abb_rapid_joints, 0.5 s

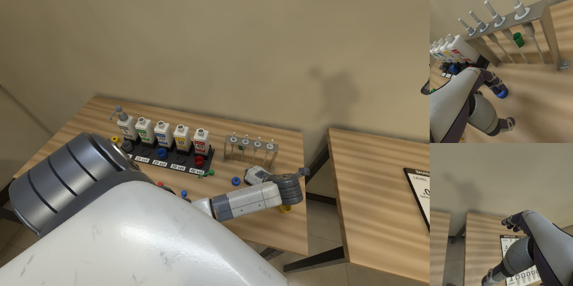R joints 104 18 -75 82 -113 94 -120, 625 -26 573, 0 0 -100, 100 0 0, 96, tips 15 -12 123, 21 106 124, 4 106 125, -13 107 122, -28 104 102. L joints 9 3 -33 95 -32 -110 98, 452 163 88, 2 4 -100, -26 -96 -4, 53, tips 15 -12 124, 24 -81 126, 6 -81 125, -10 -40 66, -22 -39 59. Torso joints 850. Base. Head 44 52. Camera 104 52 774, 44 42 -79, 69 -72 0
T_ROB_R: MoveAbsJ [103.7,17.7,-75.2,81.9,-113.0,93.7,-119.5], vmax, fine, tool0;
T_ROB_R: g_MoveTo 96.0;
T_ROB_R: Set_thumb [15.0,-12.0,123.1];
T_ROB_R: Set_index [21.1,105.6,124.2];
T_ROB_R: Set_middle [4.0,106.3,125.3];
T_ROB_R: Set_ring [-12.5,106.7,121.6];
T_ROB_R: Set_little [-28.1,104.4,102.2];
T_ROB_L: MoveAbsJ [9.0,3.1,-32.9,95.1,-32.4,-109.8,97.7], vmax, fine, tool0;
T_ROB_L: g_MoveTo 53.3;
T_ROB_L: Set_thumb [14.8,-12.5,124.1];
T_ROB_L: Set_index [23.9,-80.8,125.5];
T_ROB_L: Set_middle [6.4,-80.8,125.1];
T_ROB_L: Set_ring [-9.8,-39.9,65.9];
T_ROB_L: Set_little [-21.6,-38.7,59.4];
Set_torso [850.3];
Set_base [0.0,0.0,0.0];
Set_head [43.9,52.2];

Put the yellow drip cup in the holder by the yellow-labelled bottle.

T_ROB_R: MoveAbsJ [103.8,17.7,-75.1,81.8,-113.0,93.8,-119.5], vmax, fine, tool0;
T_ROB_R: Set_thumb [14.9,-12.0,123.1];
T_ROB_L: MoveAbsJ [18.8,-1.8,-48.5,84.4,-25.7,-105.6,96.5], vmax, fine, tool0;
T_ROB_L: g_MoveTo 54.4;
T_ROB_L: Set_thumb [14.6,-13.0,124.1];
T_ROB_L: Set_index [23.9,-81.8,125.5];
T_ROB_L: Set_ring [-9.9,-39.8,65.9];
T_ROB_L: Set_little [-21.4,-38.7,59.4];
